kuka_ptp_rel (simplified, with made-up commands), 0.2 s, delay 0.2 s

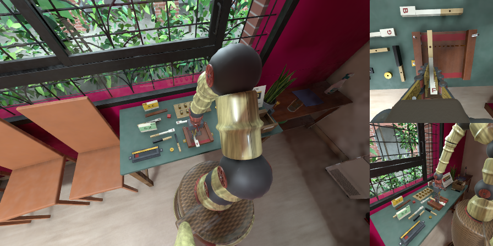R joints 17 0 40 118 0 22 -4, 386 -109 80, 0 0 -100, -23 -97 0, 12. Torso joints 247. Base. Camera 37 156 905, 48 -26 -84, -48 -88 0

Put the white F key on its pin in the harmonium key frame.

PTP_REL {A1 -0.06, A2 0.03, A3 0.01, A4 -0.02, A5 -0.03, A6 0.00, A7 0.33}
GRIP(7.7)
